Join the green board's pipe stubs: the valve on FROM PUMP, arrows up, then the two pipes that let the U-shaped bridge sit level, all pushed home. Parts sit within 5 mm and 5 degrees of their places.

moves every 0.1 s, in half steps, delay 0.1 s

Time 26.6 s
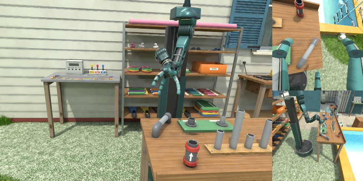C516 R542564480475582449410500543148t500416653i573542653m427542653e573553561

hold
B500500498
B500500492
B500500484
B500500475
R498500500 B500500466
B500500459
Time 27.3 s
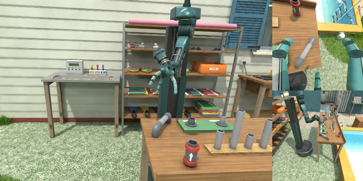C516 R537564482473582450412500547148t500416653i573542653m427542653e571553562

B500500452
R498500502 B500500445
B500500439
B500500433
B500500428
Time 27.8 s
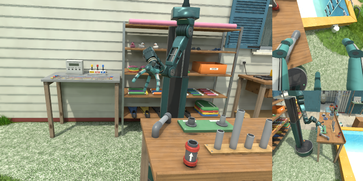C516 R513565495465582456421500562148t500416653i573542653m427542653e562553568

R498500501 B500500423
B500500420
B500500418
B500500415
B500500413
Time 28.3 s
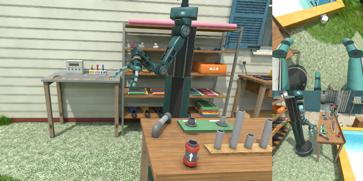C516 R483565522454582467441500581148t500416653i573542653m427542653e550553579

B500500413
B500500414
B500500415
B500500415
B500500419
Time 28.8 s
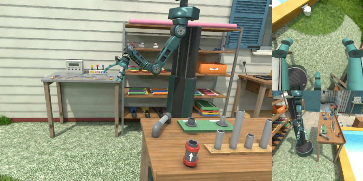C516 R460565561446582483469500595148t500416653i573542653m427542653e541553594

B500500423
B500500427
B500500431
B500500437
B500500443
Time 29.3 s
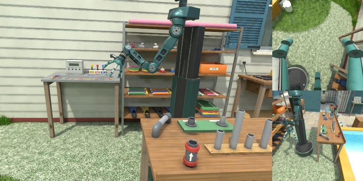C516 R451565600443582498496500600148t500416653i573542653m427542653e538553610

R501500498 B500500450
B500500457
B500500465
R500500498 B500500473
B500500482
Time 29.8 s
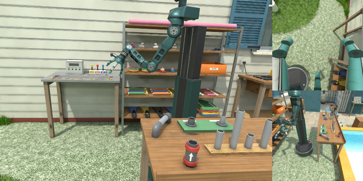C516 R450565625444582508514500599148t500416653i573542653m427542653e538553620

B500500490
R501498496 B502500497
B509500500
R498500498 B519500500
B531500500
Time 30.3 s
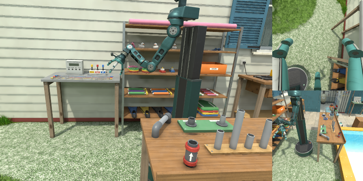C516 R450564629444582510517500598148t500416653i573542653m427542653e537553621

B541500500
B551500501
B558500501
B564500500
B567500500
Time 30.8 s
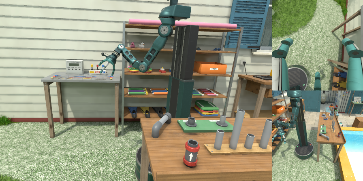C516 R429564621444582510517500599148t500416653i573542653m427542653e516553613

B569500500
B570500500
B568500500
B565500500
B559500500
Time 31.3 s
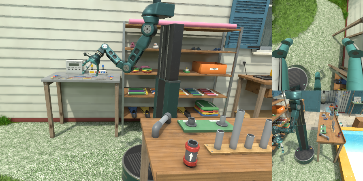C516 R396565608444582510517500598148t500416653i573542653m427542653e483553600

B552500500
B544500500
B535500500
B523500500
B512500500
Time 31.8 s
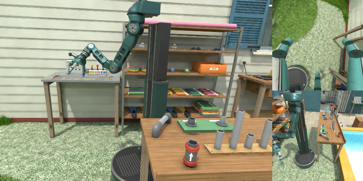C516 R371565598445583510517500598148t500416653i573542653m427542653e459553591

B503500503
B500500509
B499500519
B500500529
B500500538
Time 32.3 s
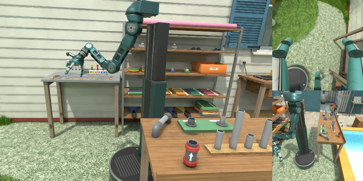C516 R369564595444582509516500599148t500416653i573542653m427542653e456553588

R497502495 B500500546
B500500554
B500500561
R503498499 B500500567
B500500573
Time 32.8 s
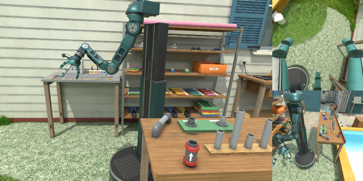C516 R369565569443582499498500600148t500416653i573542653m427542653e456553578

B500500578
B500500581
B500500584
B500500586
B500500586
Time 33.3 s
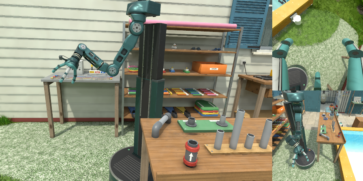C516 R378565529446582483470500595148t500416653i573542653m427542653e459553562

B500500586
B500500584
B500500580
B500500576
B500500572
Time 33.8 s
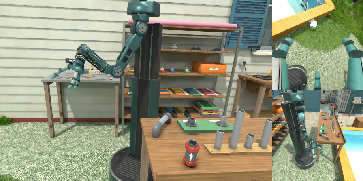C516 R401565491453582468443500582148t500416653i573542653m427542653e468553547

B500500567
B500500560
B500500552
B500500543
R499500503 B500500535
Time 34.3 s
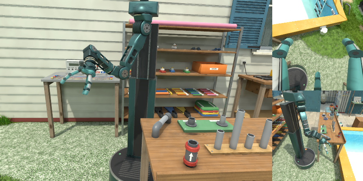C516 R425564467462582458425500566148t500416653i573542653m427542653e477553537

B500500526
B500500517
R496500501 B500500508
hold
R498500501
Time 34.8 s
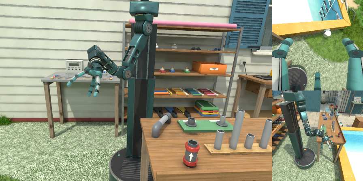C516 R435565460466582455420500560148t500416653i573542653m427542653e481553535

hold
hold
R521502494499498498500t500502500i498499500m502499500
R543504484t500508500i493496500m507496500
R570508474499494496500t500512500i490494500m510494500
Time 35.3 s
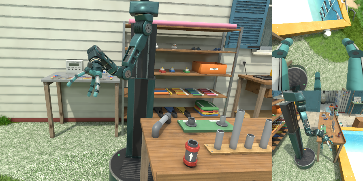C516 R436565460467583455420500559148t500416653i572542653m428542653e482553535

R589512468498492492500t500511500i490494500m510494500
R599518463495490489500t500508500i491495500m509495500
R601522460495488489500t500505500i491495500m509495500
R601524460495486489500t500505500i491495500m509495500
R601524460496486487500t500506500i491495500m509495500
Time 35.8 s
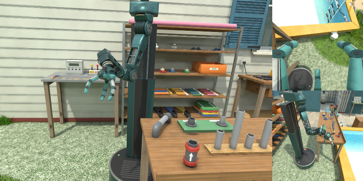C516 R458568451475583450416507553119t500431653i558534653m442534653e491556535

R599524461493486485500t500507500i491495500m509495500
R601524460493484485500t500508500i491495500m509495500
R601522462494484487500t500508500i496498500m504498500
R601518462494486487500t500508500i497498500m503498500
R604518464494488487500t500500499
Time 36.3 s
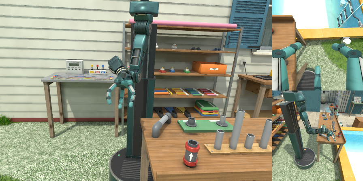C516 R485575441492583444411519542094t500441653i546527653m454527653e499558535

R604516464496488489500t500504500i488493499m512493499
R604514464497490490500t500499500i499499500m501499500
R603512462496492493500t500505500
R606512463496494495500i505503500m495503500
R606510463
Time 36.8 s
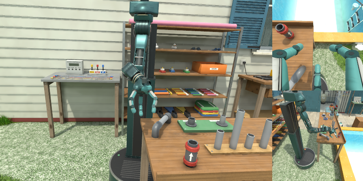C516 R510578432504581442410528533082t500445653i540523653m460523653e506558532

R606510465
R606510465
R606512463
R603514462
R599520461
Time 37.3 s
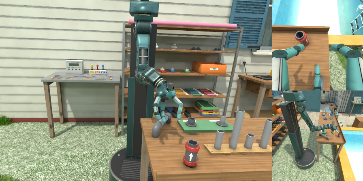C516 R541582421506580441410529531086t500448652i544526653m456526653e515555525

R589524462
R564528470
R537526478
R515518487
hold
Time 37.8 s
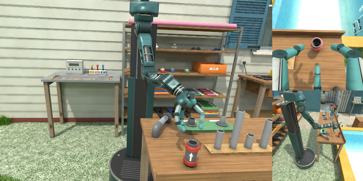C516 R560587413506580441410529531087t500448652i544526653m456526653e524549516

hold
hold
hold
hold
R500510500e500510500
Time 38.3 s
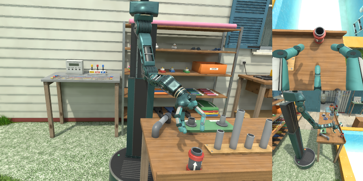C516 R561589412506580441410530531087t500448652i544526653m456526653e524549516

R498526501e500526500
R498544501e500540500
R500552500e500544500
R502552499e502544499
R502544499e500542500
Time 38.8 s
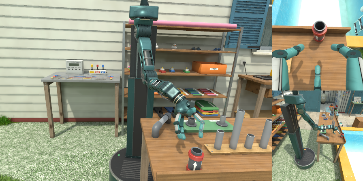C516 R561598412506580441410530531087t500448652i544526653m456526653e524555516

R500534500e500542500
R498520501e500536500
hold
R500500500
hold
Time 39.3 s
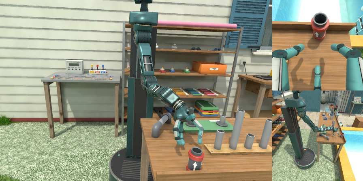C516 R560604412506580441410530531087t500448652i544526653m456526653e524565516

hold
R499500498500502500500
R501496483500506500500
R501494464498510501500
R504494444498514501500
R506494431497518499500
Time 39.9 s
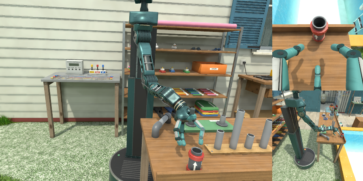C516 R561604409504580440411530534087t500449652i544526653m456526653e525562513

R506498433497512499500
R504502444
R502506458
R499506471
R498506486500502500500
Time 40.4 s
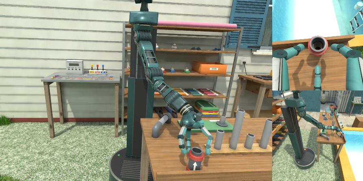C516 R562604393499579439414531541087t500449652i544526653m456526653e530546497

hold
R500500500
hold
hold
hold
Rt500515500i487493500
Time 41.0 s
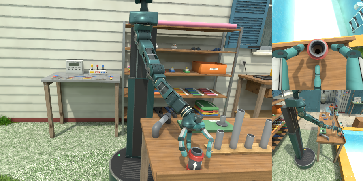C516 R561604392499579439414531542087t500449652i544526653m456526653e530541494

hold
Ri488493500
Ri489493500
Rt500504500i488493500
Rt500506499i488493499
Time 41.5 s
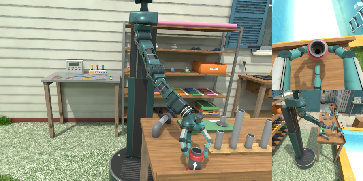C516 R561604392499579439414531542070t500461653i533519653m456526653e530542494

Rt500508499i488493498
Rt500511498
Rt500513497
Rt500515495
hold
hold
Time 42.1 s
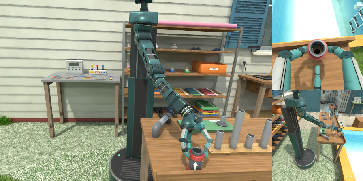C516 R561604392499579439414531542068t500462653i532519655m456526653e531541494

R501486502500498500500
R502468508500496500500
R510458526498494501500
R518460553500490500500
R531466578500484500500
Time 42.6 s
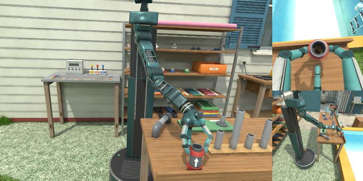C516 R562600394500579439413531539068t500465652i534520655m456526653e529548499

R538466589498480501500
R546474595500474500500
R550476593500470500500
R554476592499468498500
R556476592499468498500
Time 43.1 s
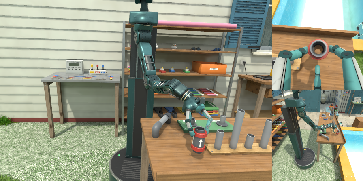C516 R573593416512579440407530522068t500465652i534520655m456526653e528564516

R559476589499466498500
R563476587500464500500
R566476584500462500500
R568476584499462498500
R569476579499464498500
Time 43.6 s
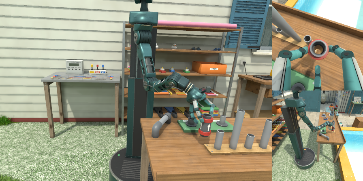C516 R588587440529579446405530493068t500465652i534520655m456526653e528569526

R570476579500466500500
R572476578500468500500
R574476576499468498500
R576476575499470498500
R579476572502474499500
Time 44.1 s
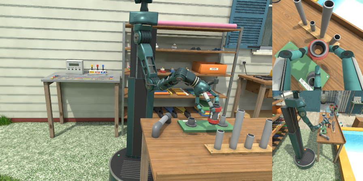C516 R607582461544579457411530465068t500465652i535520655m456526653e533570529

R576482571502480499500
R573486565500484500500
R557494556500490500500
R540496540
R521500521
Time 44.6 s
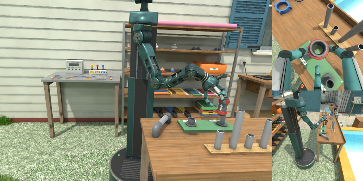C516 R626578478550579465418530451068t500465652i535520655m456526653e541568532

R507498508499498498500
hold
hold
R510500514
R524504530
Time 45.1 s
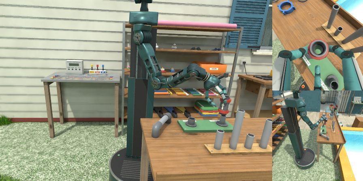C516 R628578481551579466419530450068t500465652i535520655m456526653e542568533

R531510541498500501500
R529518539496500501500
R519524528
R509528514
R501526504
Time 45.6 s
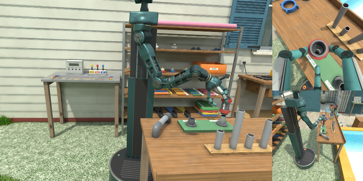C516 R635582489550579464419529450068t500465652i535520655m456526653e544569537

R500524500
R498526501
R498526501
R498524501
R500520500
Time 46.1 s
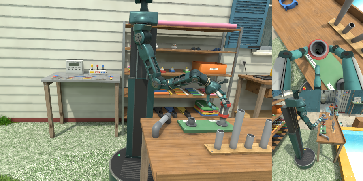C516 R635589490550579464419529450068t500465652i535520655m456526653e542570539

R500512500
R498510501
hold
hold
R499504498t500499501i493496499
R497500499t500499500i499500500
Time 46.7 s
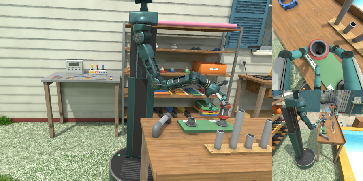C516 R635590490551578464419530449068t500465652i535520655m456526653e542570540

Ri501500500m499501500
R500500500t500500499i502501500m498501500
Rt500499500i502501500m497502500
Rt500498500i503502500m497502500
Rt500489500i508505498m493504500
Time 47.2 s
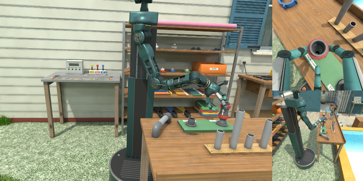C516 R635590490550579464419529450073t500462652i536521655m454526653e542570539

Rt500486500i510506498m493504500
Rt500489501i507504498m495503500
Rt500496501m499500500
R498496501t500504500i497498499m502499500
R492484507t500510500i492495499m507496500
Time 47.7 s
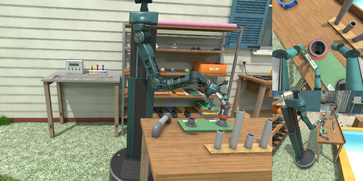C516 R635590490550579464419529450094t500448653i545526653m447530653e542570539

R483468512t500512500i490494499m510494500
R473456515t500511500i490494500m510494500
R465452509t500505500i496497500m510494500
R455462483t500503500i496498500m510494500
R446476454i497498500m510494500
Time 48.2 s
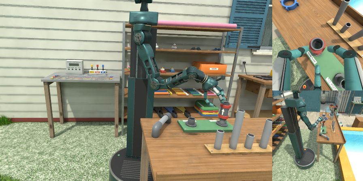C516 R630582492551579464419529450067t500462653i534520653m458524653e540571540

R442492428501504502500t500507498i491495498m506497499
R442502415503506501500t500501500i498499500m501499500
R444510408503514501500t500502499i498499499m503498499
R446512408500520500500t500497501i503502501m502499500
R451512408500528500500
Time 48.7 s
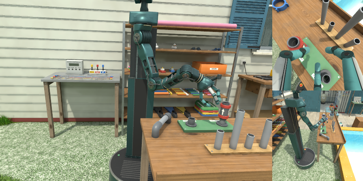C516 R615580474548579463416529454055t500465652i530517652m467519652e536570533

R453514408503530501500
R455518407503532501500
R458522406501532502500
R466530410500528500500
R472534417500522500500
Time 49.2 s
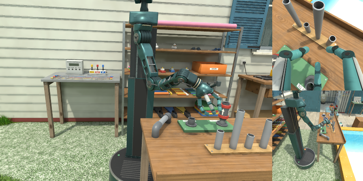C516 R603584450537580453407529478056t500464653i532518653m469518652e534568526

R482534441500516500500
R493528463500510500500
R499518484
hold
hold
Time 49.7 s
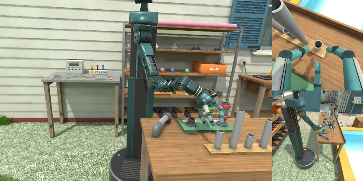C516 R599592435531581449405530490056t500464653i532518653m469518652e534564520

hold
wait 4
R501500502
hold
hold
hold
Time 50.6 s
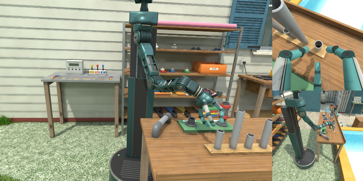C516 R599592436531581449405530490056t500464653i532518653m469518652e534565520

R504518492
R508538485
R512552479
R514552477
R512544479
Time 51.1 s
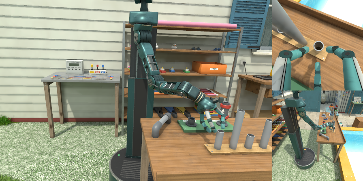C516 R601600433530581449405530490056t500464653i532518653m469518652e535563519

R508532485
R504518492
hold
hold
hold
Rt500510500i491495500
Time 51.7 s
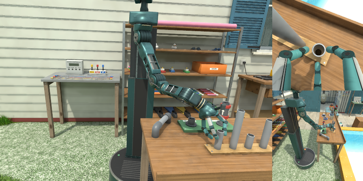C516 R602606430531581449405530490056t500464653i532518653m469518652e537561515

Rt500515500i490494500
Rt500515500i491495500
hold
Rt500507499i496498499
Rt500510498i494496498
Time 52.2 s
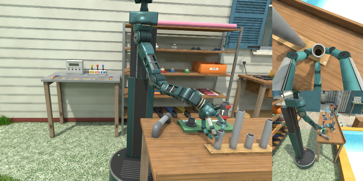C516 R602606430531581449405530490042t500477653i525514653m469518652e537561515

Rt500512497i491495497
Rt500513495i489493495
Rt500513494i486492494
Rt500513493i484491493
hold
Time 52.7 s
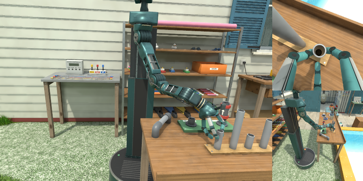C516 R603606430531580449405530490040t500481653i526515654m469518652e537561515

hold
R500482500
R500462500
R500442500
R502436506
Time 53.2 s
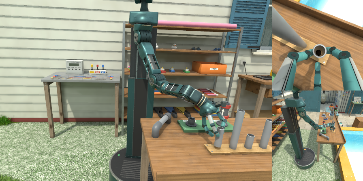C516 R603601430531581449405530490040t500481652i526515654m469518652e537561516

R513430523
R526432544
R537438564500494500500
R542442575500486500500
R545446578500478500500
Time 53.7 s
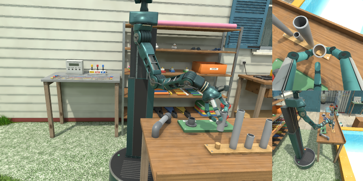C516 R608584440532580450405530487040t500481652i526515654m469518652e539562519

R545448578500472500500
R545448578500468500500
R545446576500466500500
R545444576500468500500
R543446577502472499500
